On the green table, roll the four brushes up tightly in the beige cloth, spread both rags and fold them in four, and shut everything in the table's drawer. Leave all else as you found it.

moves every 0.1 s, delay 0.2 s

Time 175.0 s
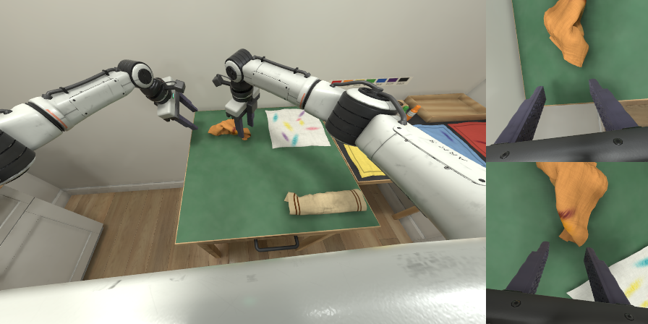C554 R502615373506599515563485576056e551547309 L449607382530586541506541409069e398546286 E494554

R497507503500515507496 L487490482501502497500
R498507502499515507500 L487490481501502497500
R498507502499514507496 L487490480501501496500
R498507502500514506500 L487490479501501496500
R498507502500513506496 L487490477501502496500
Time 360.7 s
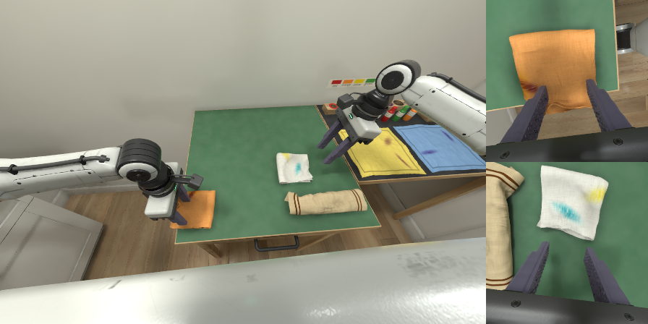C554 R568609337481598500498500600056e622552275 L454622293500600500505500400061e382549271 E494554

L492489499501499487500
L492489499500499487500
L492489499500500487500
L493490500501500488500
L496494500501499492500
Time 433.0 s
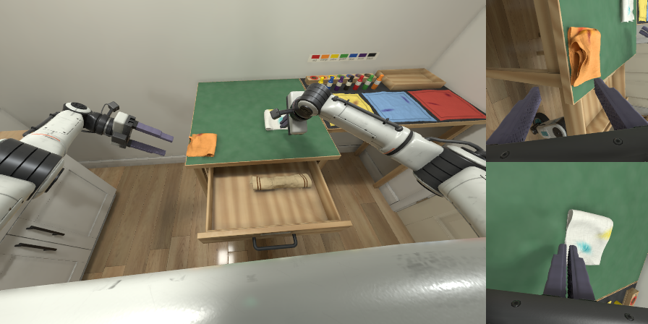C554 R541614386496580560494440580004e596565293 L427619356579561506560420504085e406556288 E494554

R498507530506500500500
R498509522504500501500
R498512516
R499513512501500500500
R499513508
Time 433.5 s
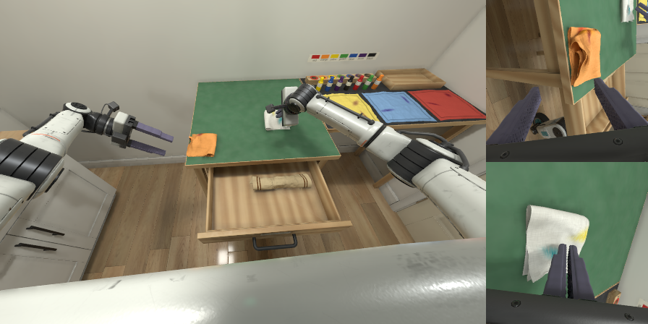C554 R539618403495574567495432573004e587566298 L427619356579561506560420504085e406556288 E494554

R499511503
R500509500
R500507500
R500506500
hold
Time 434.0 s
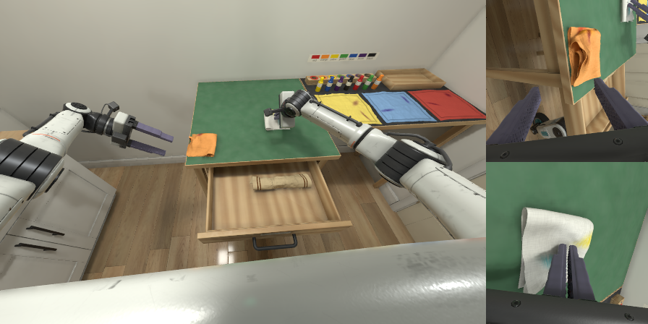C554 R539624406495573568495432573004e584567298 L427619356579561506560420504085e406556288 E494554

hold
hold
R501500494
R501500488
R501500486
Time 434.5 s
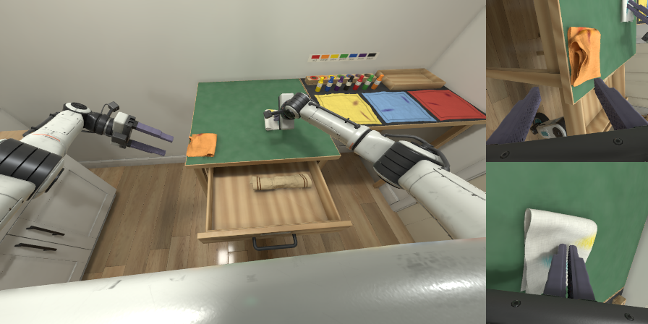C554 R539625406495573568495432573004e585568297 L427619356579561506560420504085e406556288 E494554

R501500487
R501500487
R501500487
R501500487
R501500487
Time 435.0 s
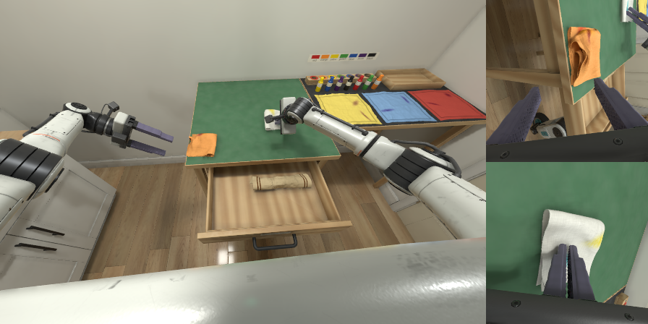C554 R540625398495573568495432573004e590570294 L427619356579560506560420504085e406556288 E494554

R501501487
R501501487
R501500492
hold
hold
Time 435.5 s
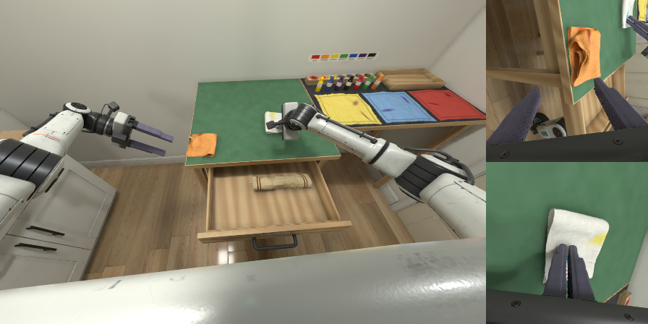C554 R540625391495573568495432573004e595571291 L427619356579560506560420504085e406556288 E494554

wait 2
R500501500
R500502500
R500502499
R500502495
R501502491
R501501489
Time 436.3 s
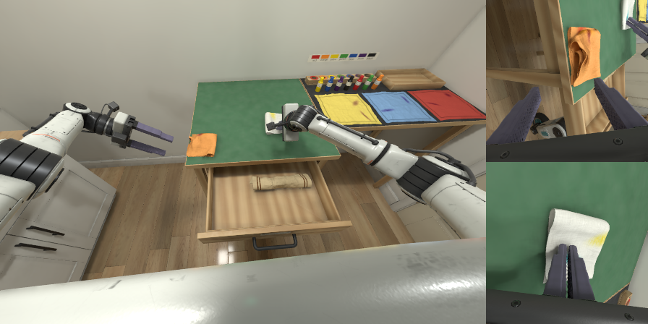C554 R540626391495573568495432573003e595571290 L427619356579561506560420504085e406556288 E494554

R501501488
R501502488
R501502489
R501501489
R501501488
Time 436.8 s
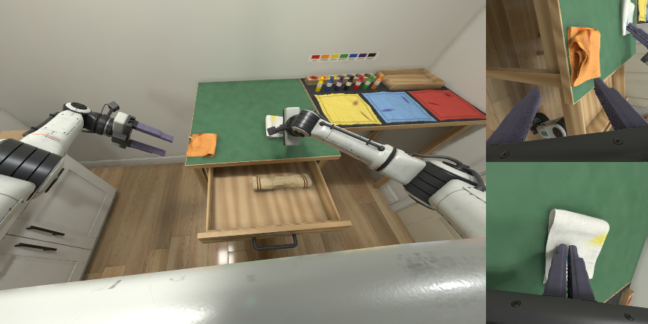C554 R541626385495573568495432573003e599572287 L427619356579560506560420504085e406556288 E494554

R501502488
R501502489
hold
R500501498
R500501499
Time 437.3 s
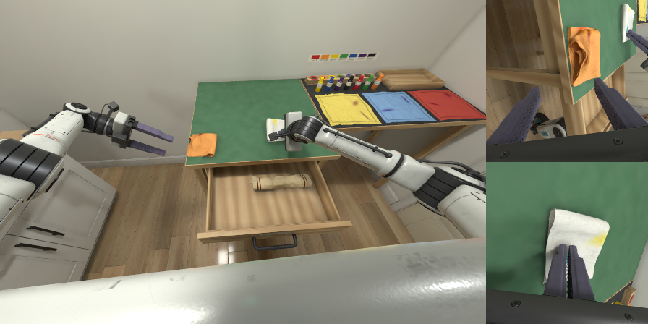C554 R541626379495573568495431573003e602572285 L427619356579560506560420504085e406556288 E494554

hold
R500502499
R501502493
R501501485e508498495
R502501482e510498494
R501501482e509499493
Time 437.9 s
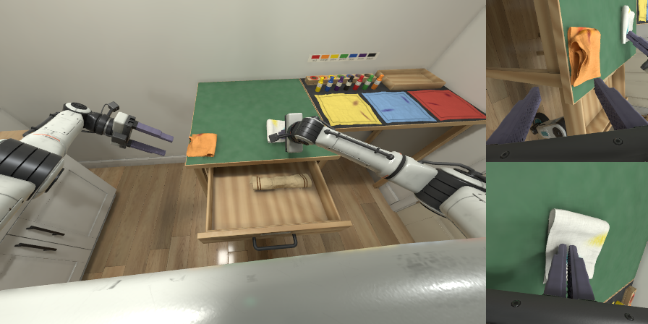C554 R541626377495573568495432573003e604572283 L427619356579561506560420504085e406556288 E494554

R501502482
R501501483
R501501483
R502502482
R502501482
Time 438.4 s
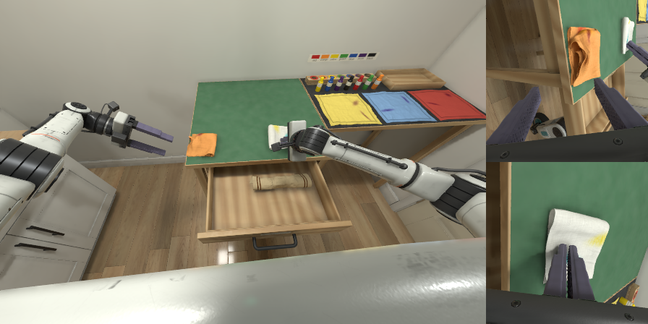C554 R542625367495573568495432573003e608572279 L427619356579560506560420504085e406556288 E494554

R501501482
R501501483
R501501483
R501501486
R501501490
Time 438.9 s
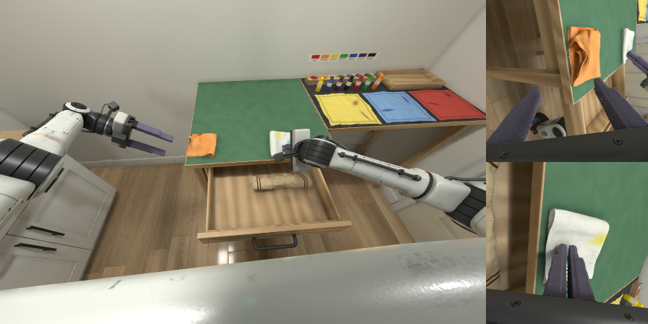C554 R542625357495573568495432573003e612572275 L427619356579560506560420504085e406556288 E494554

R500501492
R500501492
R501501495
hold
R500501500
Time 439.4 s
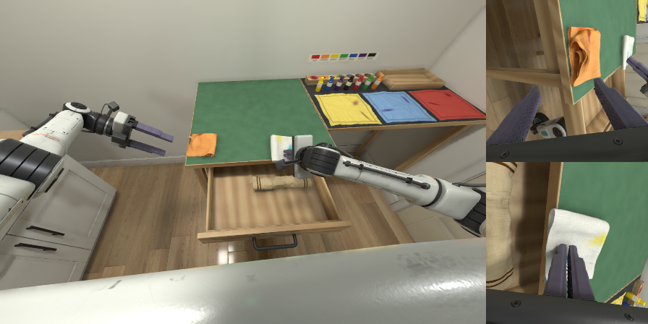C554 R543625352495573568495432573003e614571273 L427619356579560506560420504085e406556288 E494554

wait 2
R500498500
R500494500
R500491500
R500491500
R500492500
